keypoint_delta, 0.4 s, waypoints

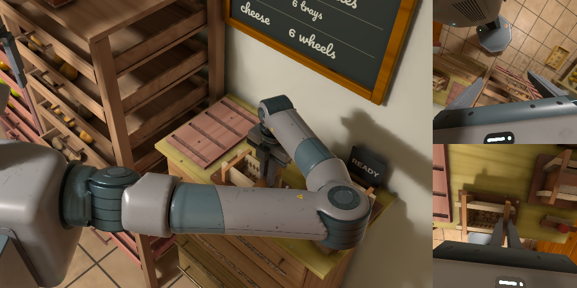R 137 1050 832, -1 100 -1, 71 0 -70, 11. L -521 720 871, 0 100 0, -99 0 13, 128. Base. Camera 1128, 0 74 68, 100 0 0

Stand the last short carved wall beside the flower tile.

R500506500509500493493499508 L500500500500500500500500500 B500500500
